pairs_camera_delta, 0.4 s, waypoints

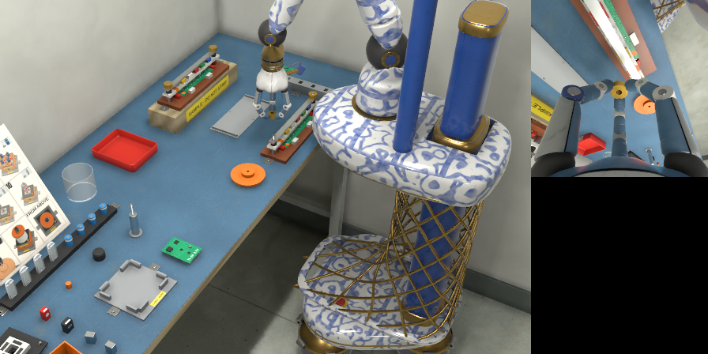R 19 -181 2014, 0 76 65, -4 65 -76, 20, tips 0 -19 146, 16 9 146, -15 9 146. Base. Camera 1275, 0 -77 -64

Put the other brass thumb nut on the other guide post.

position x=+9 y=+41 z=-24 rotation rx=-0.4 ry=-14.0 rz=-11.2 grip=-15 thumb thumb_x=+0 thumb_y=+11 thumb_z=-5 index index_x=-12 index_y=-8 index_z=-7 middle middle_x=+13 middle_y=-7 middle_z=-7 | base forward=+0 left=+0 turn_left=+0.0
